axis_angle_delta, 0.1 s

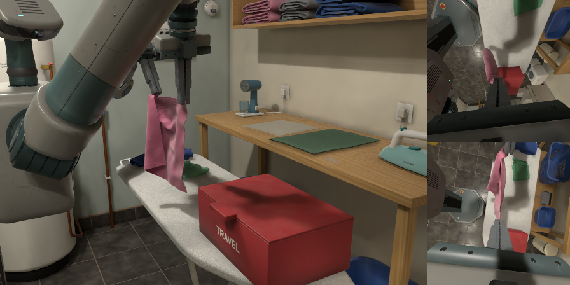R 418 -94 1227, 8 25 -97, 100 -1 8, 2. L 419 124 1225, 7 -56 -83, 99 11 1, 2. Base. Camera 37 -1008 1369, 44 86 -25, 89 -46 -2

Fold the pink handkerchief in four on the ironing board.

right position: 0.0 -0.1 0.0; rotation: -0.99 0.08 -0.13 0.2; gripper: 0.3
left position: 0.1 0.0 -0.2; rotation: -0.99 -0.04 -0.15 9.7; gripper: 0.0
base: 0.0 0.0 0.0
